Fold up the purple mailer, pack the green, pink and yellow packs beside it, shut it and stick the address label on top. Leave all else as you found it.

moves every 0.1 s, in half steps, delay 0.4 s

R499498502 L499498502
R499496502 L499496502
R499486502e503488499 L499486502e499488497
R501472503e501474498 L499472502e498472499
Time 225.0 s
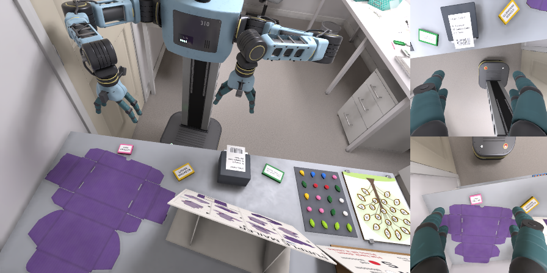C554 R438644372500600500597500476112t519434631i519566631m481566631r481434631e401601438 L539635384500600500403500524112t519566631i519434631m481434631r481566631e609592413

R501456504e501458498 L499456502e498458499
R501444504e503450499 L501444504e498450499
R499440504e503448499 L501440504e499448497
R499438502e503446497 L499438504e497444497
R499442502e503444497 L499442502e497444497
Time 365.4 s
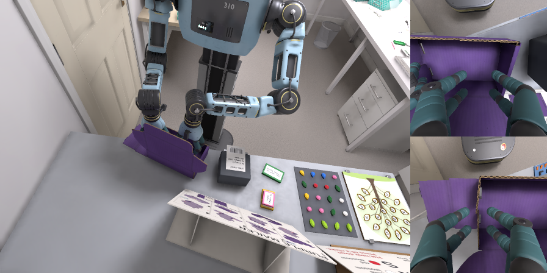C554 R465684375500600499591500459030t518477631i519523631m481523630r481478631e461647449 L499678359493598482591500460040t519529631i519472631m481472631r481528631e579626380

R461494538481502508500t500495500i500506500m500505500r500495500 L494552492
R458494541480502510500e483510572 L499542497
R458498545477502514500t500494500i500505500m500506500r500494500e486508584 L502534501
R465506552472502514500r500496500 L502526501
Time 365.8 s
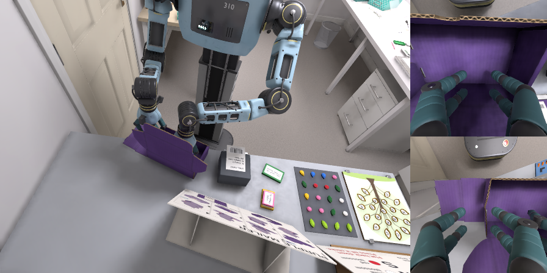C554 R461678378497600493591500459044t518470631i519530631m481530631r481470631e458648453 L494689354493598484591499459040t519529631i519472631m481472631r481528631e572627381

R475518557467504517500t500495500i500505500m500506500r500494500 L501518503
R484528562464504520500r500496500 Lt500499500
R491534562462504521500t500495500i500506500m500505500r500495500 Li500499501
R494536565460504521500r500496500 L504516501502500501500i500498501
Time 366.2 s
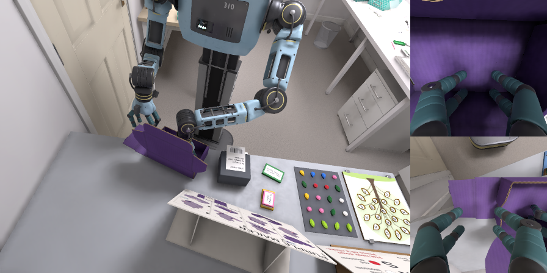C554 R453677385491598480591500458055t518464631i519535631m481535631r481465631e455650465 L493696353493598484591500459040t519529631i519473631m481472631r481528631e570629383

R496534564460504521500t500495500i500505500m500505500r500495500 Lt499497501
R497532562460504519500
R500528552465504516500t500497500i500504500m500504500r500496500
R499522542473502512500 Li500498502
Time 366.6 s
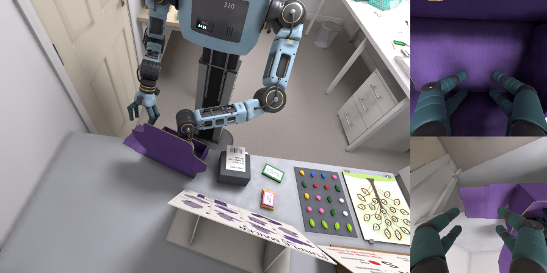C554 R450682395479590461589501455065t518459631i519540631m481540631r481460631e454648488 L493696353493598484591500459040t519530631i519473630m481472631r481528631e569629383

R502516528482500509500
R500510515
Lt500497500i500497501
hold
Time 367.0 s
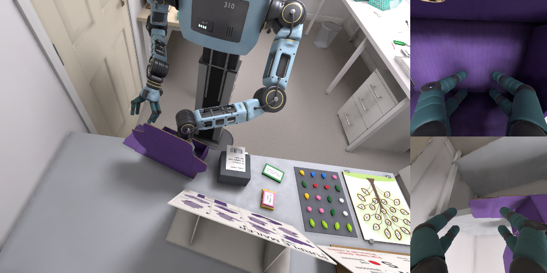C554 R449687404470576443588500453073t518455631i519544631m481544631r481456631e455639509 L493696354494599485591500459040t518529631i519473631m481472631r481528631e569629383

hold
R501500498 Lt501496500
Re466498493 Li500497501
Re425494485
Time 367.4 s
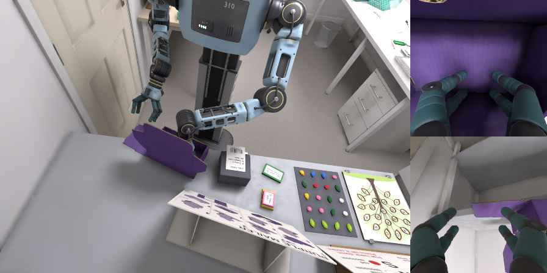C554 R449688407467572438588500453075t518455631i519546631m481545631r481455631e457635515 L493696354493599485591500459040t518529631i519473631m481472631r481528631e569629383

Re393488472 Li500497501
Re384482461 Li500497501
Re387478453
Re395474448
Re425478459
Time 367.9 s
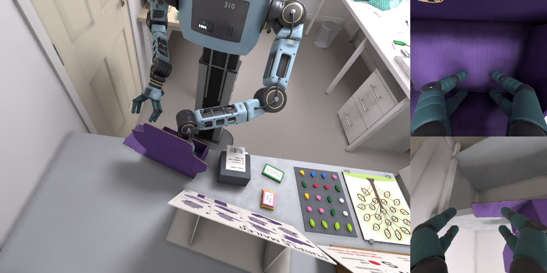C554 R449688407467572438588500453075t518455631i519546631m481545631r481455631e453634514 L493696353493599485591500459040t518528631i519472631m481472631r481528631e569629383

hold
hold
hold
R500500500
